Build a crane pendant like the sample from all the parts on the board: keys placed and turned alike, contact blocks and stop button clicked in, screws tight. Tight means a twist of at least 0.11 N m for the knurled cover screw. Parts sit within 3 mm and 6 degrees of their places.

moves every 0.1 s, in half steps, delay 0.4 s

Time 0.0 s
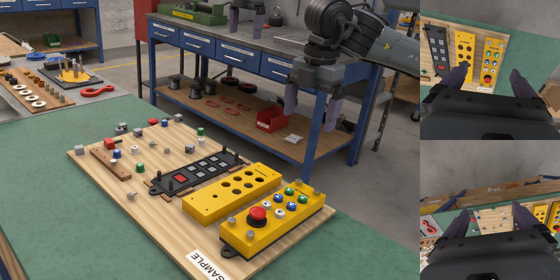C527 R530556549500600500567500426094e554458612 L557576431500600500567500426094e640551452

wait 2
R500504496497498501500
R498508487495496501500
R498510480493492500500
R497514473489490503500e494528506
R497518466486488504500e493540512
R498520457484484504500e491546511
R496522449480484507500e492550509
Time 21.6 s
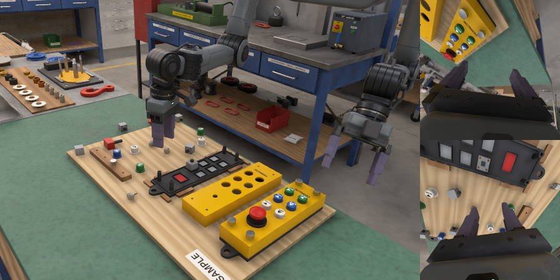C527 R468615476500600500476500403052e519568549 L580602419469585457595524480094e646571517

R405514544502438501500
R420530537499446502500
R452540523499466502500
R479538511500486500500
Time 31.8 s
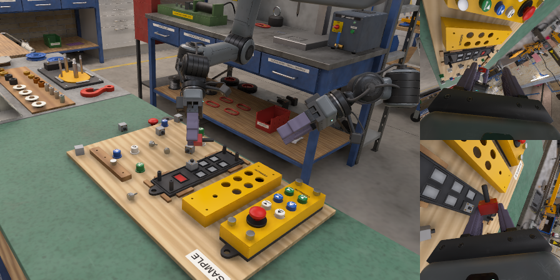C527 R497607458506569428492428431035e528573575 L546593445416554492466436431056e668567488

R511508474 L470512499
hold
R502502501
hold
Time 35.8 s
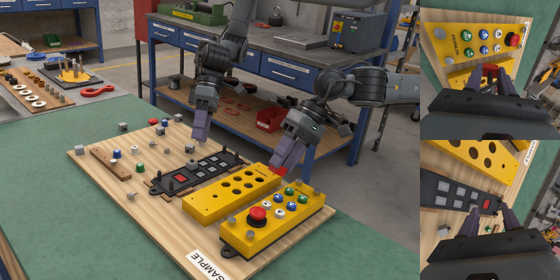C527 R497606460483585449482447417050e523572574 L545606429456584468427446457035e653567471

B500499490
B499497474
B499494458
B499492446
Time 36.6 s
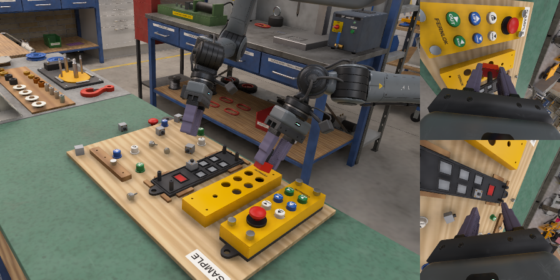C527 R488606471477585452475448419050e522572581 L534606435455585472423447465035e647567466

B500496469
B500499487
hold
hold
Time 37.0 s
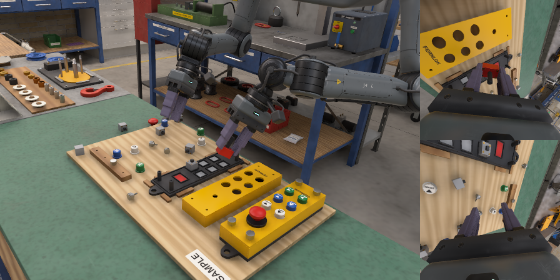C527 R474606494469585457460447425050e528572596 L512606450451585480418447479035e629567461

hold
hold
hold
hold
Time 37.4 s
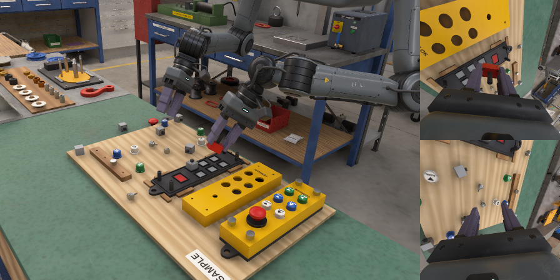C527 R472606499468585458458447426050e530572600 L509606454450585482417447483035e623567459

R503502499511498513490e451486524 L491506499497510494500
R507504500522498525500 L482510499493520484500
R504506505529498529500 L476510497492524482500
R505508508529498529500 L478512498492524482500
R509512508529498529500 L481514496492526482500
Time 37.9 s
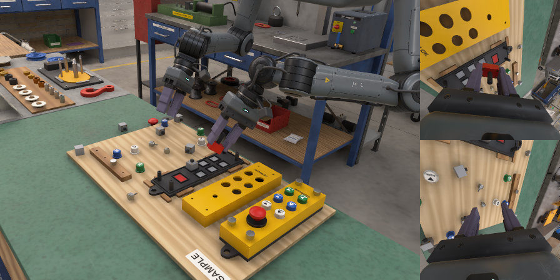C527 R472606499468585458458447426050e530572600 L509606454450585482417447483035e623567459

R512512507530498527500 L481514496495526481500
R512510507536498530500 L476514497494530478500
R519512507549494536500 L465520496494544471500
R520512505558486532500 L457524493495558465500e382464507
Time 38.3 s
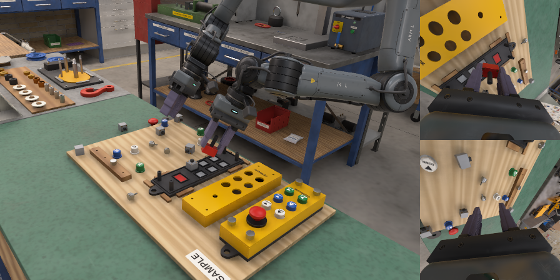C527 R473607499450583474469455416040e503561604 L504609453458590485409458500035e612568462

R523514497557472506500 L453524493498562464500e382456514
R527520493554460476500 L455528501500562465500e395446505
R531524491545452459500 L461530503503556472500e410434484
R530524485537446452500 L470528496503544479500e427434473
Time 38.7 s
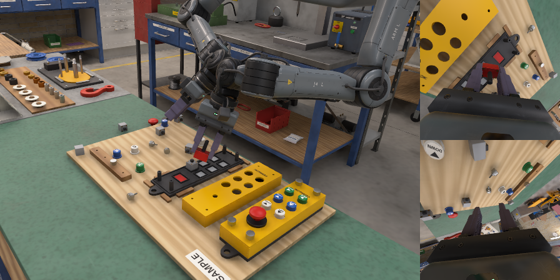C527 R475610502430572496480475405040e486549588 L499613453472595490407475527035e594565464

R528522484534440450500 L486530492502522489500e462462482
R528522488528436452500 L498530499500506496500e491490495
R528522491521436452500 L504522500
R526520487516434454500 L500510500
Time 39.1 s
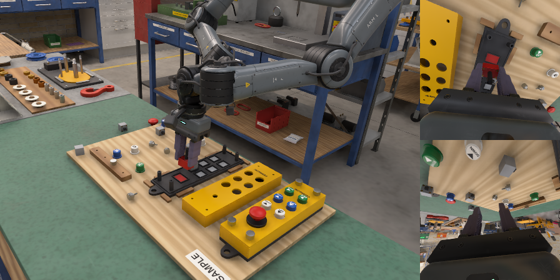C527 R481613500438578505510514402040e496557585 L488619453495600499426497567035e570552464

R524516486510434455500
R522518490505442461500
R516524496501462475500
R508522498500482488500
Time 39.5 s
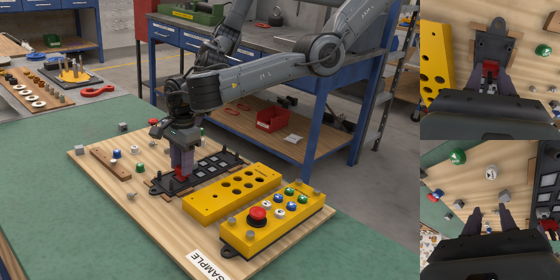C527 R487618497470595503561521423040e521569583 L487625452501600500433500575035e565547462

R500512500499494497500
hold
hold
R500500500500500500500
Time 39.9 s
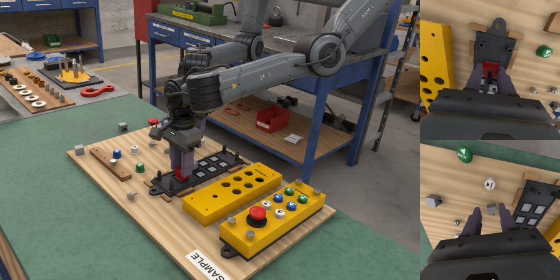C527 R492623495499600500590501456040e536570571 L487625451500600500433500574035e565547462

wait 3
R500518500 L497500498501500503500
R498534499502502501500 L495500497
R500534500 L497500498
R501526498500502500460
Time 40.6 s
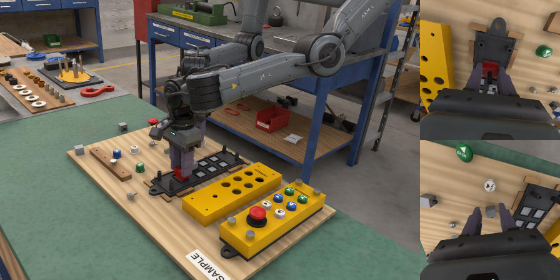C527 R493625495500600500591500459040e536570571 L487625452500600500433500574035e565547462

R500516500 L500502500
L500504500
L500508500
L500510500
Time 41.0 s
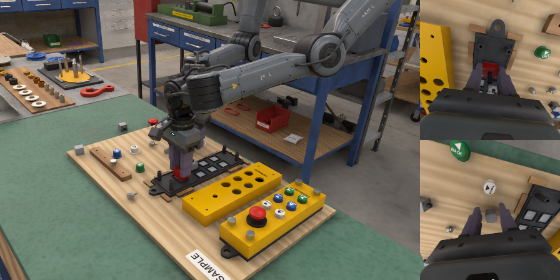C527 R492630495500600501591501458040e533570572 L486625451499600500433499574035e565547461

L500512500
L500514500
L500520500
R500496500 L502524501
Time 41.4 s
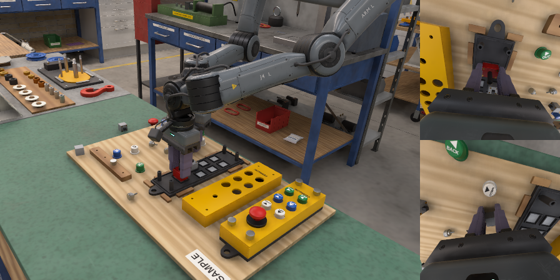C527 R492632495500600501590500457023e532570572 L486626451499600500433499574035e565547461

R500478500 L504524500
R499458502
R499454502
R499462502 L503522502
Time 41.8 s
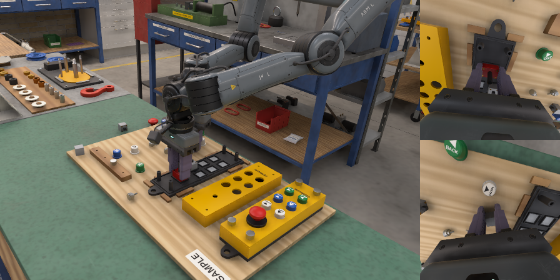C527 R493632495500600501590500457023e532570572 L486627451500600501433499575035e564546461

R499480502 L503512502
R499494502 L503502502
R502498501 L502498501
L502496501
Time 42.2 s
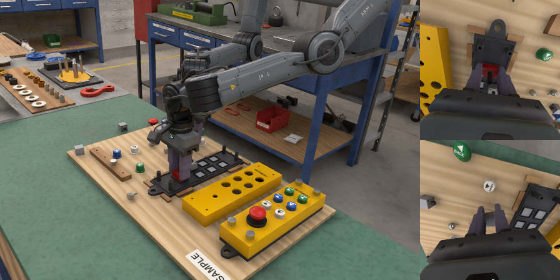C527 R492625495500600500590500457023e536570571 L486627451500600500433499575035e564546461

hold
hold
hold
hold
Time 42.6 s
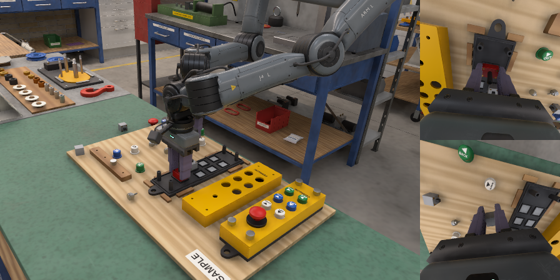C527 R492622495500600501590500457023e537570570 L486627451499600500433499575035e564547461

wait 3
R497494494484484504500 L498500499
R496488486467468508500 L498502499500500500513
R496480484454458515500
R492474479446448521500e504512568
R493470477444442527500
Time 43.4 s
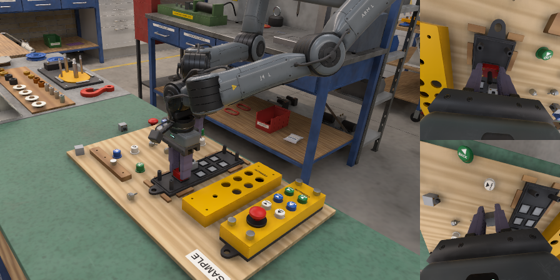C527 R493622495500600501590500457023e537570570 L486627451499600500433499574035e565547461

R493466477447440531500
R496464479453440537500
R496462479456440544500e465490579
R495460481457444549500e475488566
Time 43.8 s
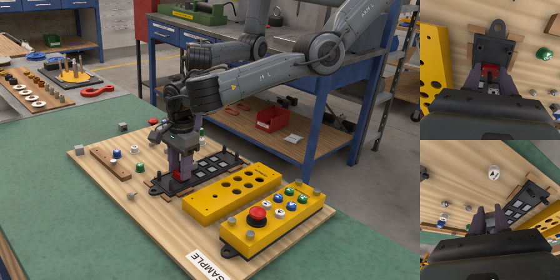C527 R491618491494594467599502488023e540573581 L486627451499600500433499574047e564547461

R494460483458448552500e478488557 L503496499
R494460483458454556500 L502472501
R493464480461462554500 L500446500501498503496
R495484474475478534500 L504440505497490517500
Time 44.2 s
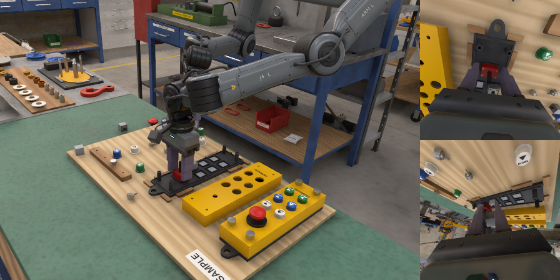C527 R490609485494571430587538531023e530571604 L486627451499600500433499574048e565547461

R496506467489492514500 L513446510493478531500
R504510477 L522462513493470540500
L522472518496468546500
L521472527503466550500e641542465
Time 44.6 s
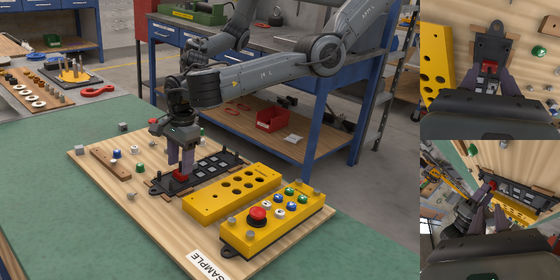C527 R489602482497548412556574538023e527569610 L486621451498600500433498574048e565548461

L530468536521462554500e651532473
L537462543541462557500
L543458549558462555500
L545454550570466551500
